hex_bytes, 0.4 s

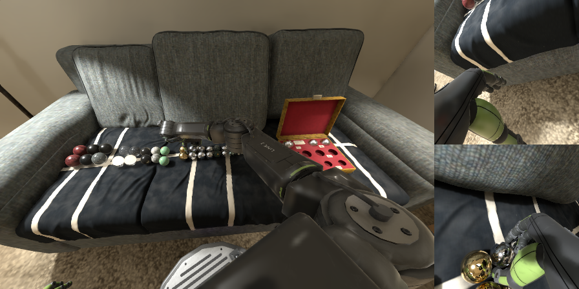R -131 561 536, 1 100 0, 66 0 75, 30, tips 15 16 124, 15 78 125, 6 43 74, -10 40 66, -21 39 59. L -425 607 -44, 0 100 0, 50 0 -87, 96, tips 15 12 123, 21 -106 124, 4 -106 125, -13 -107 122, -28 -104 102. Base. Head -30 45. Camera 580, 0 71 71, 100 0 0

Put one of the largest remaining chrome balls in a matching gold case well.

800800800800800800C0380281680180D7B4800800800800800800800800800800800800800800800800000800800800800800800800800800800800800800800800800800800800800
